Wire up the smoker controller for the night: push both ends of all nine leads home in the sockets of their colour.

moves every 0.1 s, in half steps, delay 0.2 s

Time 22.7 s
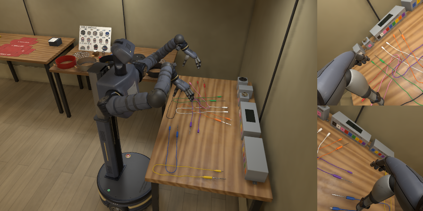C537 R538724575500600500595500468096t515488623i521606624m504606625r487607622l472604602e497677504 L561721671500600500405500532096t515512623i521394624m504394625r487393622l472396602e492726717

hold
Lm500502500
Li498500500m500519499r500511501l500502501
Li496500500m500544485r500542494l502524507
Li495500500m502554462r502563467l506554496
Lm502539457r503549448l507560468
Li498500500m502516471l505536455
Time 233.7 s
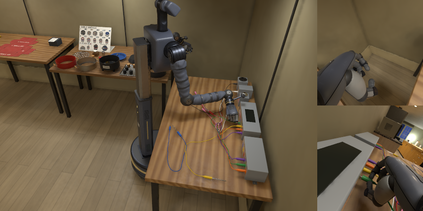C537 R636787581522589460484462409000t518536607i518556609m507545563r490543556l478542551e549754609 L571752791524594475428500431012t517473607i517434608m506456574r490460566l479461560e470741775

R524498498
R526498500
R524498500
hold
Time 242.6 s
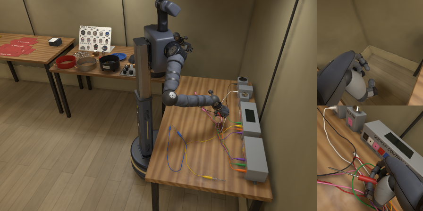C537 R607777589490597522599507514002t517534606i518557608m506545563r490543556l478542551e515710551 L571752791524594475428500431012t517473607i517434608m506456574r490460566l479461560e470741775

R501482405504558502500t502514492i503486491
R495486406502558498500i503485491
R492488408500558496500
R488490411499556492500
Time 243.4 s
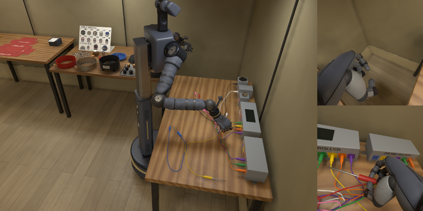C537 R605771548517596523574503432001t518534606i519557608m506545563r490543556l478542551e500724565 L571752791524594475428500431012t517473607i517434608m506456574r490460566l479461560e470741775

R475508428485554487500
R472512434481554490500
R468518439479554490500
R465524445477552490500e527554574
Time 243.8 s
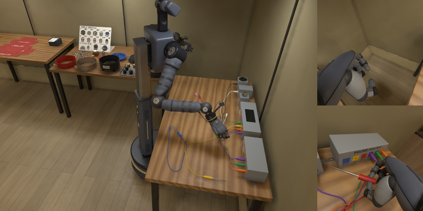C537 R600772531532595503539490409001t518534606i519556608m506545563r490543556l478542551e498735577 L571752791524594475428500430012t517473607i517434608m506456574r490460566l479461560e470741775

R461532451475552492500e528544564
R464536461476548496500e536540559
R474536474480540498500e543536554
R489532485484530499500e542526540
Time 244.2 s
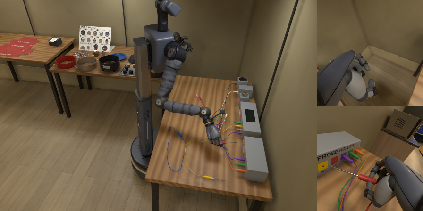C537 R592778518534590474499472404001t518534606i519556608m506545563r490543556l478542551e504747592 L571752791524594475428500430012t517473607i517434608m506456574r490460566l479461560e470741775

R501530490490518501500t501512495i502487492e538516525
R505520493494510501500t500507497i501491494e525510512
Rt500506498i501492496e511504505
hold
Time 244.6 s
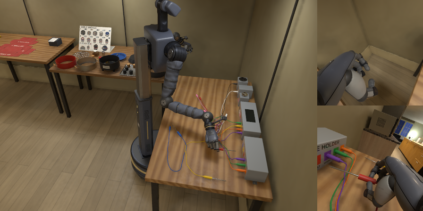C537 R590785514528587459481463409002t518534606i519557608m506545563r490543556l478542551e513752601 L571752791524594475428500430012t517473607i517434608m506456574r490460566l479461560e470741775

R498500500
Ri502492495
hold
hold
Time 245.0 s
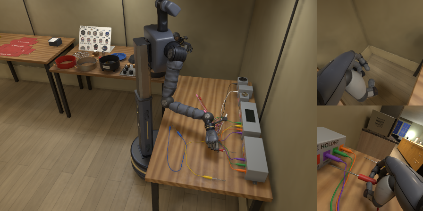C537 R590785514528586458480462410002t518533607i518557609m506545563r490543556l478542551e514753602 L571752791524594475428500431012t517473607i517434608m506456574r490460566l479461560e470741775

R512504497
R524508494
R535506493
R539506492500500498500
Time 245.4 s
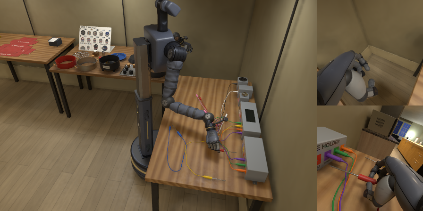C537 R592786514527586458480462410002t518533607i519557608m506545563r490543556l478542551e515753602 L571752791524594475428500431012t517473607i517434608m506456574r490460566l479461560e470741775

R532504495
R518500498
R510498497
R508500497
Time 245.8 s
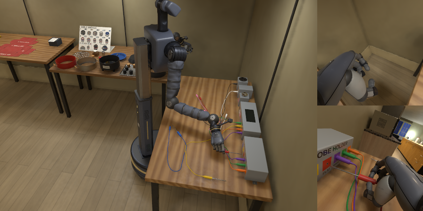C537 R599787513528586458479462410002t518533607i519557608m506545563r490543556l478542551e522754600 L571752791524594475428500430012t517473607i517434608m506456574r490460566l479461560e470741775

R508500499
R506500499
R506500497
R506500497
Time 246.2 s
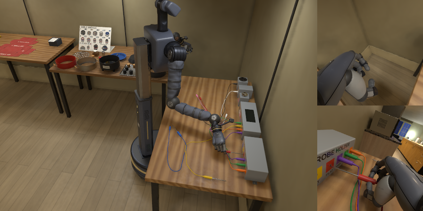C537 R601787512528586458479462410002t518533607i519557608m506545563r490543556l478542551e524754600 L571752791524594475428500431012t517473607i517434608m506456574r490460566l479461560e470741775

R508500499
R506500499
hold
hold
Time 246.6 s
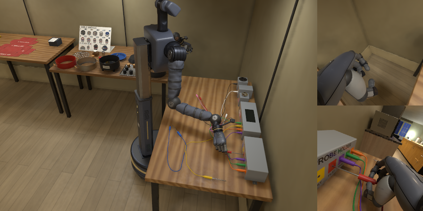C537 R602787512528586458479463410002t518533607i519557608m506545563r490543556l478542551e526754599 L571752791524594475428500431012t517473607i517434608m506456574r490460566l479461560e470741775

R500498498
Rt500509496i501491495
R502502500t501512494i502488493
R504502502t501513493i502487492
R506500499
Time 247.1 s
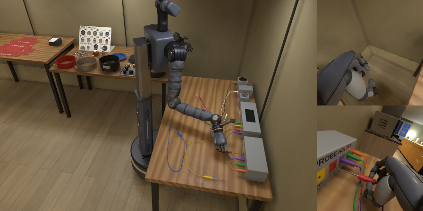C537 R602787512528586458479462410002t518533607i519557608m506545563r490543556l478542551e526754599 L571752791524594475428500431012t517473607i517434608m506456574r490460566l479461560e470741775

R508500497
R516500497
R524500496
R532500495
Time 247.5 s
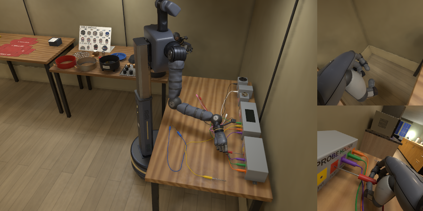C537 R604787512528586458479462410002t518534606i519556608m506545563r490543556l478542551e527754599 L571752791524594475428500430012t517473607i517434608m506456574r490460566l479461560e470741775

R540500494t501514493i503486492e533494483
R545498492
R549496491t502516491i503483490
R554496493t503519489i504481487
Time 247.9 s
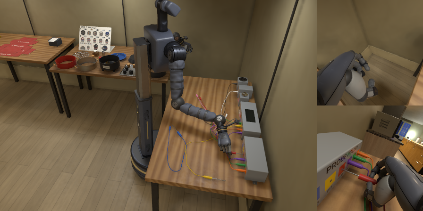C537 R609788510528586458479463410002t517534606i518556608m506545563r490543556l478542551e533753597 L571752791524594475428500431012t517473607i517434608m506456574r490460566l479461560e470741775

R558496495t506521488i505479485
R554498497t507523486i505477483
R544496498t508525484i506476481 L504502500
R534494501
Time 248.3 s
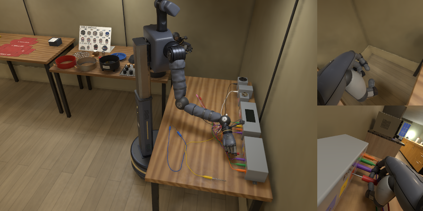C537 R617787509527586458479463410001t514535606i519556608m506545563r490543556l478542551e541751595 L570751791524594475428500431012t517473607i517434608m506456574r490460566l479461560e470741775

R528494503
Rt507524484
hold
L506502501
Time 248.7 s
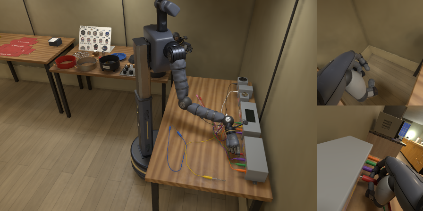C537 R621788508527586458478463410000t514535605i518557608m506545563r490543556l478542551e545750594 L570751791524594475428500431012t517473607i517434608m506456574r490460566l479461560e469741775

hold
R520496504
R516498503 L506502499
hold
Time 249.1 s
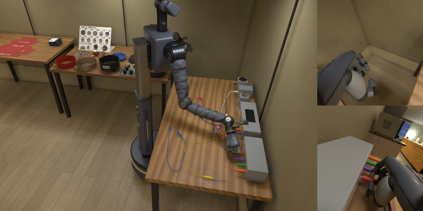C537 R621788508528586458478463410000t514536605i518557608m506545563r490543556l478542551e545750594 L570751791524594475428500431012t517473607i517434608m506456574r490460566l479461560e469741775

R516498503
hold
hold
R520498502
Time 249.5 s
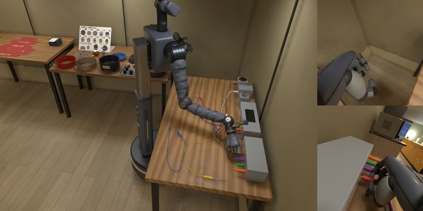C537 R621788508528586458479463410000t515536605i518557608m506545563r490543556l478542551e545750594 L570751791524594475428500430012t517473607i517434608m506456574r490460566l479461560e470741775

hold
R520498504
R520496504
R520496504
hold
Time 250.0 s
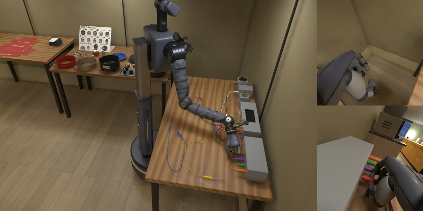C537 R622788508528586458479463410000t515536605i518557608m506545563r490543556l478542551e546750594 L570751791524594475428500431012t517473607i517434608m506456574r490460566l479461560e470741775

hold
R518498502
R516500503
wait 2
R516500503
R518500502
R520498502
R520498502
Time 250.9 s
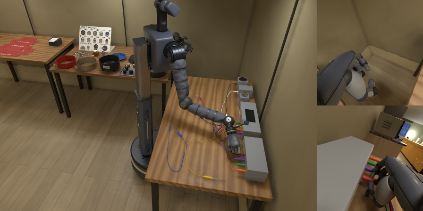C537 R622788508528586458479463410000t515536605i518557608m506545563r490543556l478542551e546750594 L570752791524594475428500431012t517473607i517434608m506456574r490460566l479461560e470741775

R520498504
R520498504
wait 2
R512500503
R506500501
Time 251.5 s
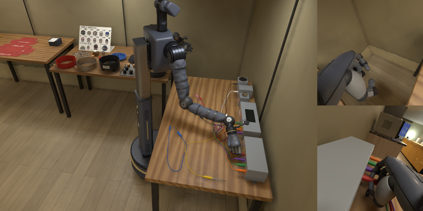C537 R623788508528586458479463410000t515536605i518557608m506545563r490543556l478542551e547750594 L570751791524594475428500431012t517473607i517434608m506456574r490460566l479461560e470741775

R502500502
R498500502
hold
L500500502
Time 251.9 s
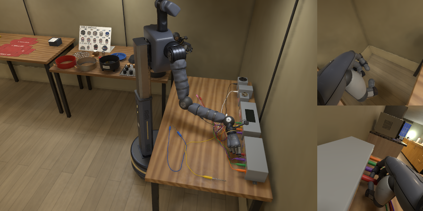C537 R622788508528586458479462410000t515536605i518557608m506545563r490543556l478542551e545750594 L571752791524594475428500430012t517473607i517434608m506456574r490460566l479461560e470741775

R500500504 L502500502
hold
Rt503519489i504480487 L500500500
Rt501507497i501492497
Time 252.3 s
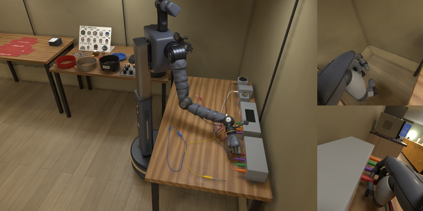C537 R622788508528586458479462410000t516536605i518557608m506545563r490543556l478542551e545750594 L571752791524594475428500430012t517473607i517434608m506456574r490460566l479461560e470741775

Rt500499500i499500500
R500498502t500498499i500501499
R500498502t500497500i500502499
R500492502t500496500i500503499
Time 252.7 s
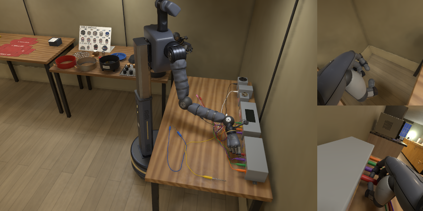C537 R622788508528586458480462410003t515534606i518559610m506545563r490543556l478542551e545750594 L571752791524594475428500430012t517473607i517434608m506456574r490460566l479461560e470741775

R498484500500498500500t501489501i499512498m500499505r500500503l501499504 L498500502
R494472499502490500500t499482504i497520499m500498507r500499504l500499503
R492460499506478499500t498483511i497523512m500498507r500498507l501498506
R488450497510464501500t499481516i498519517m500500506r500499504l500500503e432488458
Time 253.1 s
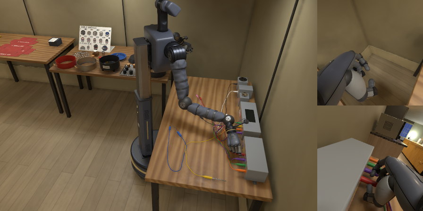C537 R622785508529586459481463409016t516525606i517568608m506544566r490542558l478541553e544750594 L571752791524594475428500430012t517473607i517434608m506456574r490460566l479461560e470741775

R484444496510452501500t501486513i500510513m500501504r500501503l500500503e414474438
R482446498510454501500i501505505m500501503r500500502l500500502e418466435
R484454499508462501500r500500502
R490468501506470501500t501498500
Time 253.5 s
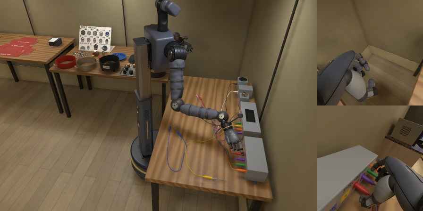C537 R619774508538589474508469405050t515503624i515591625m506543573r490542563l478540557e531748586 L571752791524594475428500431012t517473607i517434608m506456574r490460566l479461560e470741775

R494478501506480501500t500499500r500499501l501500501
R496488500504490500500t499499500r500499501
Rr500499501l501499501
hold
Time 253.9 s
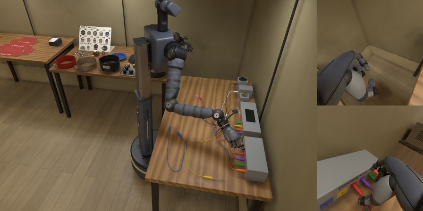C537 R617768509541590486527474407053t516501624i515593625m506544574r490541565l479540559e520741575 L571752791524594475428500431012t517473607i517434608m506456574r490460566l479461560e470741775

hold
R485504489502504502500t501505498i500493494
R466508477504508502500t501510492i500488486
R445512465506512501500t501513484i501488483
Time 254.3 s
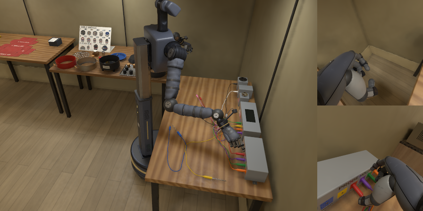C537 R617768509541590487527474407052t515501624i515592625m506544574r490540566l479539560e519740575 L571752791524594475428500430012t517473607i517434608m506456574r490460566l479461560e470741775

R427512453508518503500t500510485i501490489
R412512442510522503500t500510490i501490496e467486493
R402514435512524503500t501510496i501490499e463482489
R395516433514524503500t501506499i501495500e467482491
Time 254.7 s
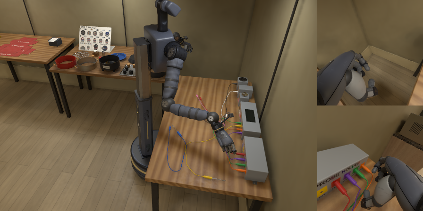C537 R603770500538592487517480404029t516516609i516576608m506544574r490540566l479539560e514739575 L571752791524594475428500431012t517473607i517434608m506456574r490460566l479461560e470741775

R395518433514526503500t501506500e473484490
R400526435512526501500t500503499i501494498m500500499r500500499l500500499e481484490
R404536439512524501500t499498500i500497500m500500501r500500501l500501500
R419544447510522501500t500501500m500500501
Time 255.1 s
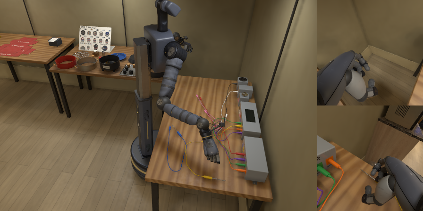C537 R580774485535593490498490400016t517525607i517568608m506544574r490540566l479539560e507735573 L571752791524594475428500431012t517473607i517434608m506456574r490460566l479461560e470741775

R438550460510518499500t501505498i501495498m500500499r500500499l500500499
R463546473506514499500t502515494i503486493m500500497r500500497l500500497
R481538486504510502500t500501500i500499500m499500500r500501500l500499500
R492522497i498507503m500500502r500500501
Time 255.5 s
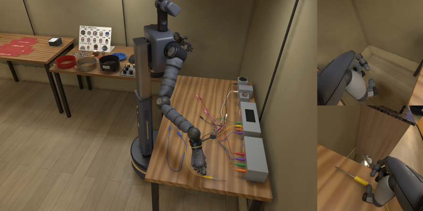C537 R563784475534594493483499401009t517529605i518562606m506543573r490540565l479539559e506733571 L571752791524594475428500431012t517473607i517434608m506456574r490460566l479461560e470741775

R498506500m500500502l500500502
hold
Rt500499501
hold
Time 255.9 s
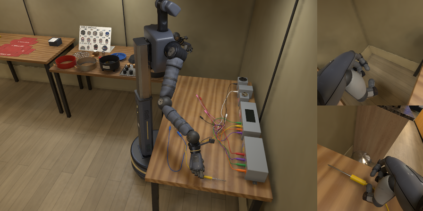C537 R562788474533594493480500402011t517529606i517565608m506543574r490540566l478539560e509733570 L571752791524594475428500430012t517473607i517434608m506456574r490460566l479461560e470741775

hold
R514504497500504498500
R528510493500506498500 L500500500
R533526493500508500500
R528538495500508500500
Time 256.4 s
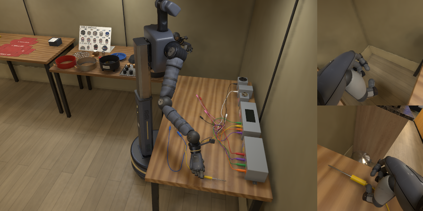C537 R563789474533594493479500402012t517528607i517566608m506543574r490540566l478539560e510734570 L571752791524594475428500431012t517473607i517434608m506456574r490460566l479461560e470741775

R516532499500506500500
R504520500
R500508500
hold
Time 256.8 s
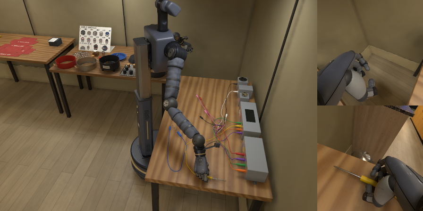C537 R569795473533594491474500403012t517528607i517566608m506543574r490540566l478539560e518735569 L571752791524594475428500431012t517473607i517434608m506456574r490460566l479461560e470741775

hold
hold
hold
hold
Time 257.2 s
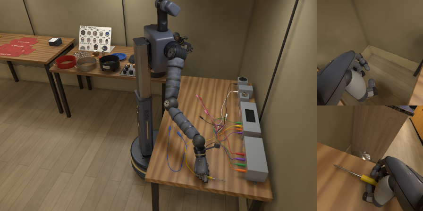C537 R569796473533594491474500403012t517528607i517566608m506543574r490540566l478539560e519735569 L571752791524594475428500431012t517473607i517434608m506456574r490460566l479461560e470741775

Rt500505500i500495500
hold
Ri500495500
Rt500502500i500495500
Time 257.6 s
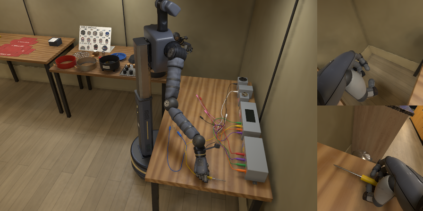C537 R569796473533594491474500403008t517530607i518564608m506543574r490540566l478539560e519735569 L571752791524594475428500431012t517473607i517434608m506456574r490460566l479461560e470741775

Rt500497500i501495500
Ri501495500
Rt500501499i500499499
R500502500t501506498i501497497m500500498r500500498l501500498
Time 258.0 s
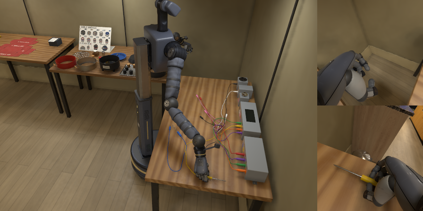C537 R569796473533594491474500403005t517531607i518558608m506543574r490540566l478539560e519735569 L571752791524594475428500430012t517473607i517434608m506456574r490460566l479461560e470741775

Rt501509496i501494496m500500497r500500497
Ri501493496m500500497r500500497l501500497
Rt500508497i501492497m500500497r500500497
Rt500504498i501494498m500500497r500500497l501500497
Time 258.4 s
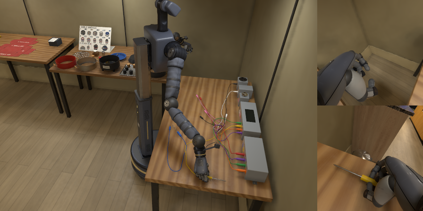C537 R569796473533594491474500403002t518533606i519557607m506543571r490540564l479539558e519735569 L571752791524594475428500430012t517473607i517434608m506456574r490460566l479461560e470741775

Rt500502499i501496499m500500497r500500497
Rm500500497r500500497l500500498
Rm500500497r500501498l500501498
R500500500
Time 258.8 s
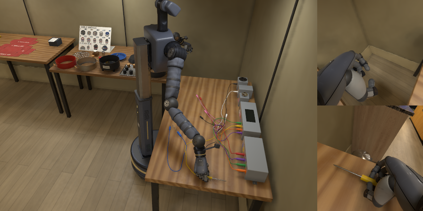C537 R569796473533594491474500403002t518534606i519557608m506544568r490540560l479539555e519735569 L571752791524594475428500431012t517473607i517434608m506456574r490460566l479461560e470741775

R500494500m500501498l500501499
R502482502498500500500r499501499l500501499
R505462508496500500500
R506446522492498503500
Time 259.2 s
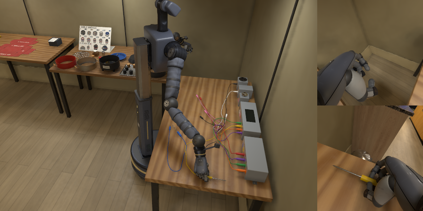C537 R569795473533594491474500403002t518534606i519557608m506544565r491541558l479540553e519735569 L571752791524594475428500431012t517473607i517434608m506456574r490460566l479461560e470741775

R516434547488498503500
R527434570484498503500r500501499e464524542
R534448589482498506500t500503498i501494497
R539466601482498506500t500504498i501493496m500500499r500501499l500501499
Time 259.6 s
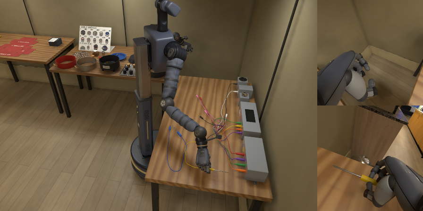C537 R572783480532594484475492404002t518534606i519557608m506545564r490541558l479541552e513738574 L571752791524594475428500430012t517473607i517434608m506456574r490460566l479461560e470741775

R544484606482496504500t500505497r500501499
R546498610482496504500t500506497i501492496
R544514610482498504500t500507496i501491495e505536574
R544524602482498504500e506530570
